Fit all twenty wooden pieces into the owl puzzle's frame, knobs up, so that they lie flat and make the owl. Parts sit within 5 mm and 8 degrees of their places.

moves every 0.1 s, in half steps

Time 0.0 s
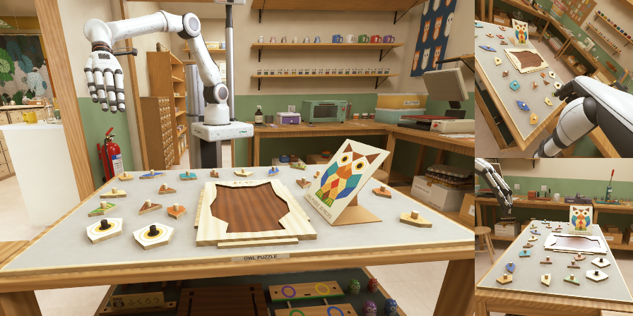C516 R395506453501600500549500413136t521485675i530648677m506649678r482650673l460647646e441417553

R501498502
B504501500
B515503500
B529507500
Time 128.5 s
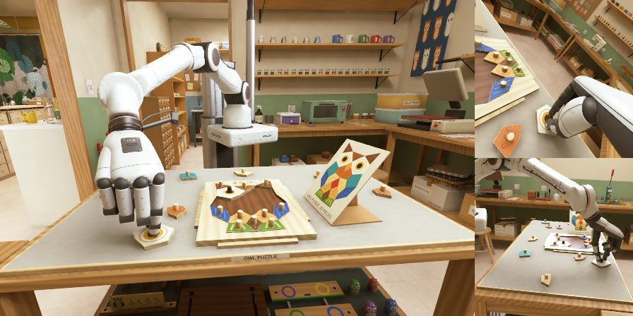C516 R458561351500600498549499413000t521550678i522580679m509562606r486557593l470556585e471465470

Rt501505498i501495498m500500498r500500499l500500498
Rt501507497i501493497m500499495r500500496l500500496
Rl501500496
R500494504i501493498m500500495r500500496l501501496
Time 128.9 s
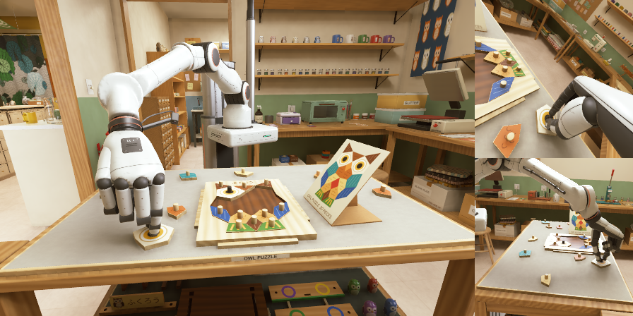C516 R458561351500600498549499413000t521550676i523580678m509561601r486557590l470556581e471465470

R502482503m500500495r500500496l501501496
R505468504r500500496
R517456516m500500496r499501496l500501497
R535452530500498500500m500500496r499501497l500501497
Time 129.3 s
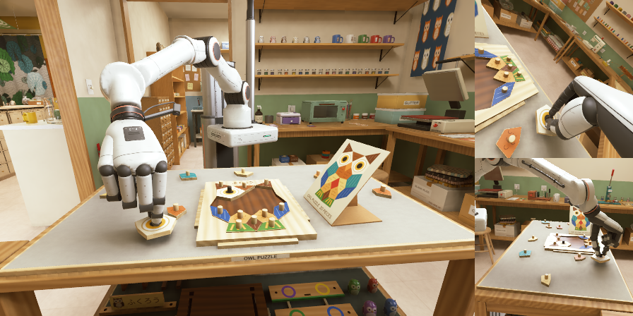C516 R460555353500600498549499413000t521550676i523580678m509562596r486557585l470557577e472460472

R557458547500496500500
R575474560500494500500m500501497r500502498l500501498
R584488568
R587494568503496501500
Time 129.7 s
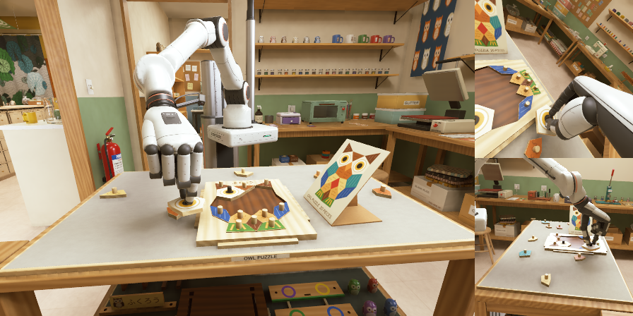C516 R473550364499600497552498414000t521550676i523580678m509563593r486559582l469558574e479443480

R587496568503494501500m500500499r499501499
R584498568
R585498570502496499500
R585498570502494499500
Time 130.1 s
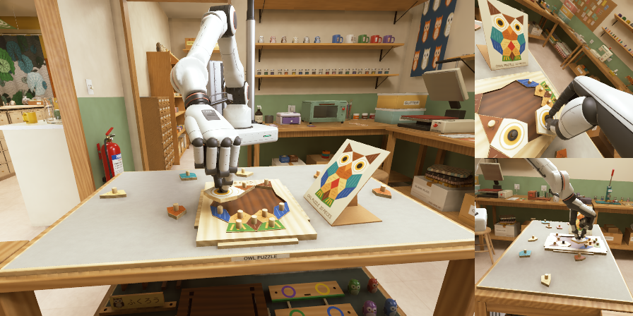C516 R494550380499600498554499416000t521550676i523580678m509563592r485560582l469559574e487430489

R587498568503494501500
R583498566503496501500
R576496561502496499500
R567498555502496499500
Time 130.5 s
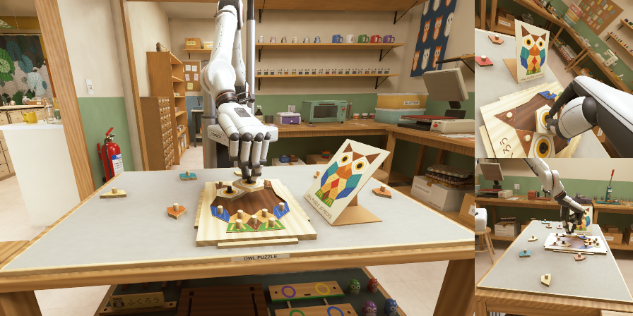C516 R509550392498600498557499418000t521550676i523580678m509563592r485560582l469559574e495422498

R551508541502496499500
R538518531
R520522518
R507520507
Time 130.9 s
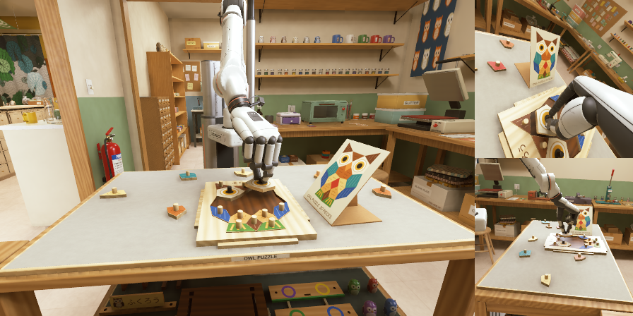C516 R518554399498600498558500419000t521550676i523580678m509563592r485560582l469559574e498421501

R499512503
R498504501
hold
hold
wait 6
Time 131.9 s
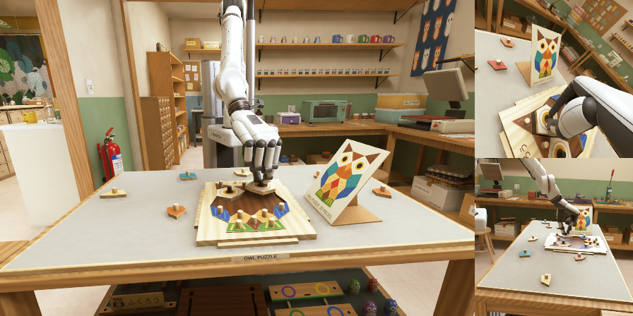C516 R518555399498600499558500419000t521550676i523580678m509563592r485560582l469559574e498421499

hold
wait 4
R499502503496500498500
R499508506493500497500
R499510506
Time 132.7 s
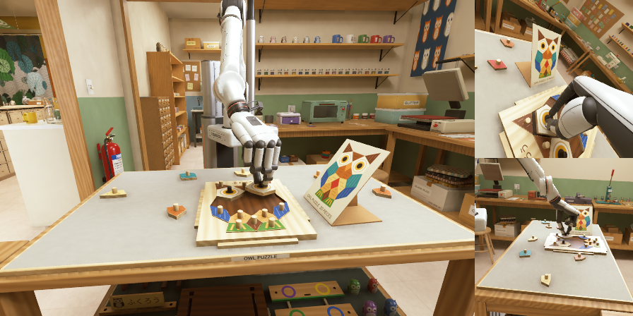C516 R518557400500600496558497419000t521550676i523580678m509563592r485560582l469559574e497421499

R499510503
R499508503500502500500
R499508503
R501508506
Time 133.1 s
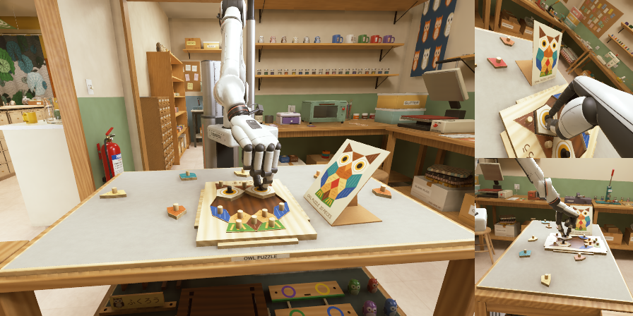C516 R518559400500600496557497418000t521550676i523580678m509563592r485560582l469559574e497422498

R503506508
R504502510
R503500508
R501500506
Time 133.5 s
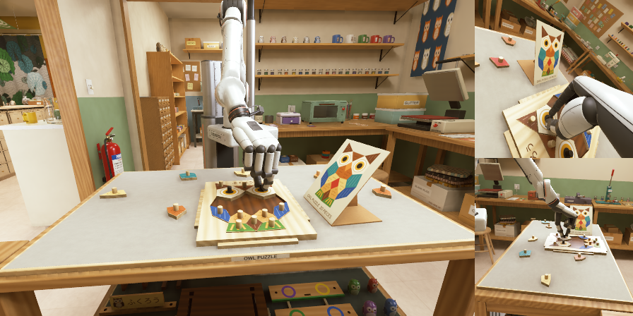C516 R519560401500600496557497418000t521550676i523580678m509563592r485560582l469559574e498422498

hold
hold
R499500503t501505499i501495498
Rt500502500i500498500
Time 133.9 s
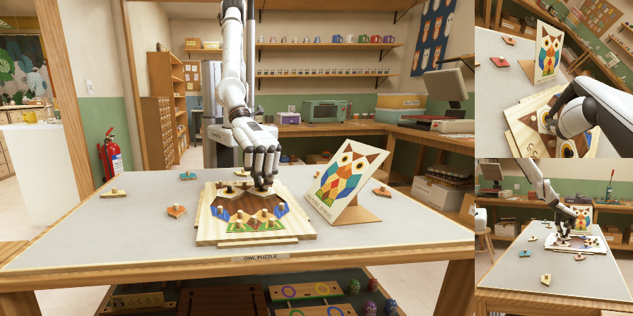C516 R519560401500600496557497418000t521550676i523580678m509563592r485560582l469559574e498422498

Rt500499500i500501500
Rt500499500i500501500
Rt500498500i500502500
R499496503t500497500i499502500
R499484503t500494500i499508500m500500502r500499502l500499502
R502470503500498500500t500490500i498512500m500500503r500500505l500500504
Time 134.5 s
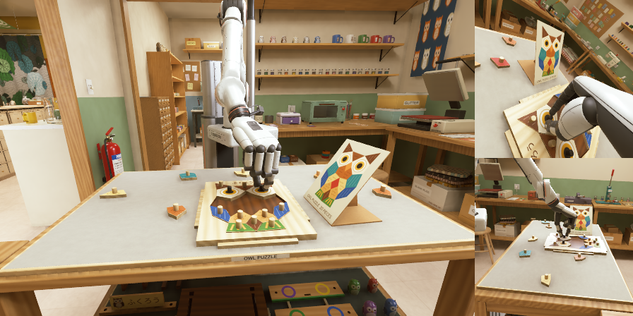C516 R519559401500600496557497418006t521546677i522584678m509563592r485559582l469558575e498422499

R519462512500494500500t500487500i499516500m500496506r500499505l501498507
R540460522500488500500t500491500m500497507r500500505
R565474537500484500500m500498506r500501504l500499503
R582488548502484499500r500500503l500500502
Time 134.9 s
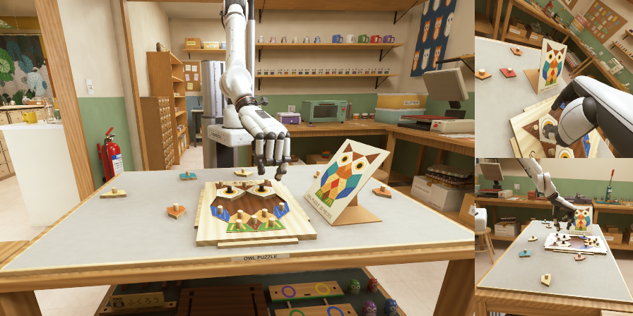C516 R524552404500600496562497422024t521534677i521599678m510560599r486559588l469556581e500418505

R593498555503482501500m499500503r500500503l501500502
R595498554502480499500m499501503
R592498554502480499500r500499502l501499502
R592498554502480499500m500501502
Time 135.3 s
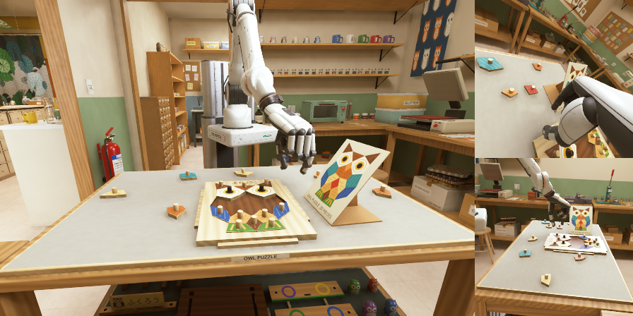C516 R547552417500600497574498433025t521533677i521600679m509560603r486559592l470556584e506416510

R592498554502480499500m500501502r500499501
R592498554503482498500m500502502r500499501
R592500554503482498500
R595500554501480497500
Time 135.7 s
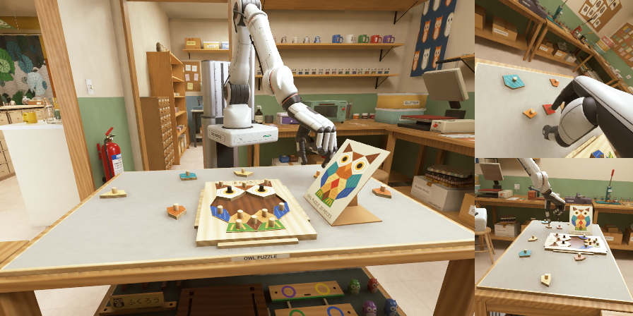C516 R567552429499600498583499444026t521533677i521600679m509562605r486557594l470555585e512415513

R592498554501480497500
R588498551503482498500
R583498547503484498500
R574498544501484497500
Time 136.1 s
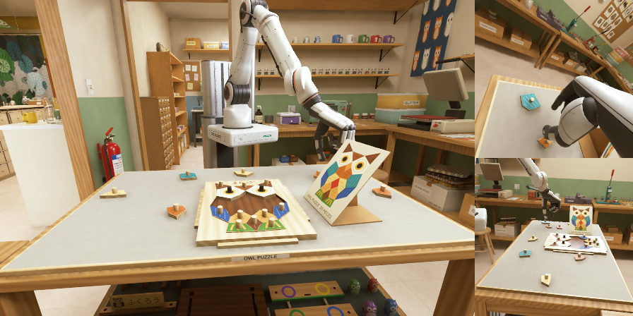C516 R586552440499600499590500456026t521533677i521600679m509562605r486557594l470555585e519416514

R562496535501486497500
R548498529501490497500
R533504519501492497500
R520506513
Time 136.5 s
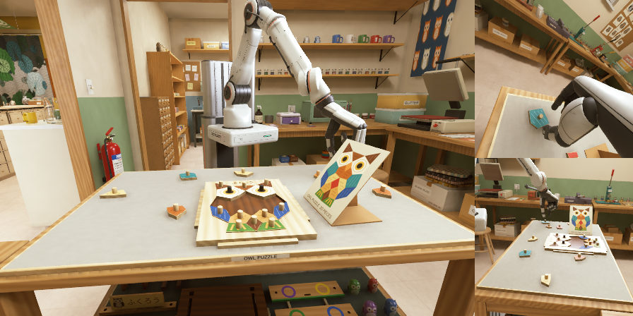C516 R597553447500600499593500464026t521533677i521600679m509562605r486557594l470555585e523417515

R509504506502498499500
R504500502
hold
hold
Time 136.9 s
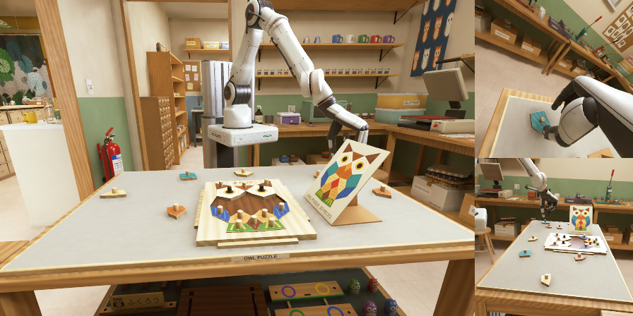C516 R599553447500600500594500465026t521533677i521600679m509562605r486557594l470555585e524417514

hold
hold
R496498500
hold
R496498500
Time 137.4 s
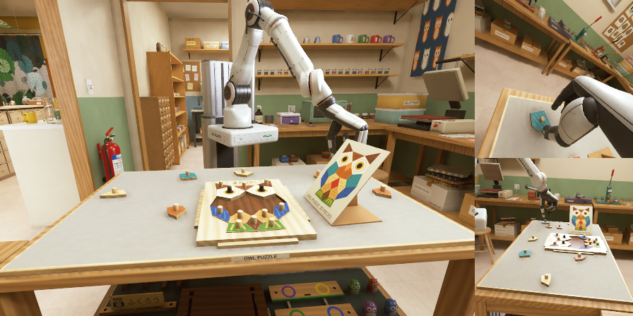C516 R599553447500600500594500465026t521533677i521600679m509562605r486557594l470555585e524417514

hold
hold
hold
R500508504t501505500i500493500
R503518508499500498500
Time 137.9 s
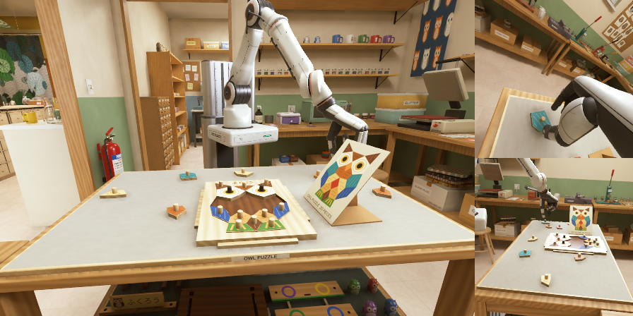C516 R599555448500600500593500464022t521536677i522597679m509562605r486557594l470555585e524417514

R502526511t500505500i500493499
R503526508t500504500i500493499
R500524504t500504500i500494500
R499518503t500504500
